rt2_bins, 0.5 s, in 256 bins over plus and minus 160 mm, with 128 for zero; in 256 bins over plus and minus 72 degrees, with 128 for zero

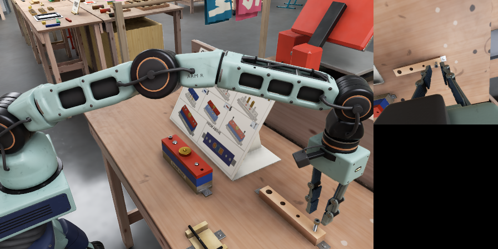R 567 -436 972, 0 0 -100, 0 -100 0, 29. Base. Camera 83 -696 1506, 42 74 -53, 86 -52 -4

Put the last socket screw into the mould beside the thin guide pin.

0 127 128 117 128 128 128 202 128 128 128
